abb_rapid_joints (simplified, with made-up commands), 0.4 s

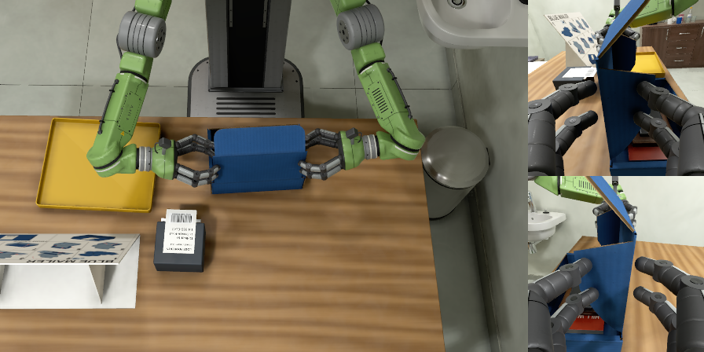R joints 16 26 43 10 125 -133 28, 589 -95 996, -4 98 -17, 99 6 10, 44, tips 18 -32 147, 18 28 147, -18 27 147, -18 -28 147. L joints 20 13 55 14 125 -131 30, 575 127 997, 8 -98 -17, -99 -6 -10, 41, tips 19 29 147, 18 -28 147, -18 -28 146, -18 28 147. Torso joints 732. Base. Camera 1232 -40 2399, -40 4 -92, 2 100 4
T_ROB_R: MoveAbsJ [15.7,25.7,43.0,9.9,125.4,-133.3,28.3], v10, fine, tool0;
T_ROB_R: g_MoveTo 43.9;
T_ROB_R: Set_thumb [18.4,-32.2,146.8];
T_ROB_R: Set_index [18.4,27.7,146.5];
T_ROB_R: Set_middle [-18.4,27.3,146.7];
T_ROB_R: Set_ring [-18.4,-28.1,146.7];
T_ROB_L: MoveAbsJ [20.5,12.7,54.7,14.2,125.2,-131.0,30.4], v10, fine, tool0;
T_ROB_L: g_MoveTo 41.0;
T_ROB_L: Set_thumb [18.9,29.0,147.0];
T_ROB_L: Set_index [18.4,-28.0,146.5];
T_ROB_L: Set_middle [-18.4,-28.0,146.3];
T_ROB_L: Set_ring [-18.4,28.2,146.5];
Set_torso [731.6];
Set_base [0.0,0.0,0.0];

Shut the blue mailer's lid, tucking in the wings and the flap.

T_ROB_R: MoveAbsJ [17.3,9.1,54.9,16.7,126.3,-132.7,13.9], v200, fine, tool0;
T_ROB_R: g_MoveTo 44.3;
T_ROB_R: Set_thumb [18.4,-32.5,146.9];
T_ROB_R: Set_index [18.4,27.3,146.7];
T_ROB_R: Set_middle [-18.4,27.2,146.9];
T_ROB_R: Set_ring [-18.4,-28.9,146.9];
T_ROB_L: MoveAbsJ [21.9,-1.8,57.8,29.3,126.4,-130.2,17.2], v200, fine, tool0;
T_ROB_L: g_MoveTo 39.6;
T_ROB_L: Set_thumb [17.5,27.6,146.7];
T_ROB_L: Set_index [18.4,-27.8,146.5];
T_ROB_L: Set_middle [-18.4,-28.3,146.3];
T_ROB_L: Set_ring [-18.4,28.0,146.5];
Set_base [-0.2,0.0,0.0];
